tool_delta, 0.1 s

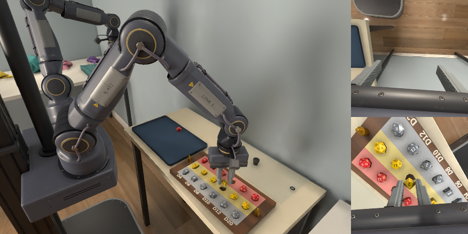R 146 523 503, 0 100 0, -100 0 -3, 24. L -313 324 1129, 0 100 0, -53 0 85, 110. Base. Camera 1363, -1 49 87, 100 2 0

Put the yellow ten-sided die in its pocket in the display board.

R500500503500500500476 L500500500 B500500500
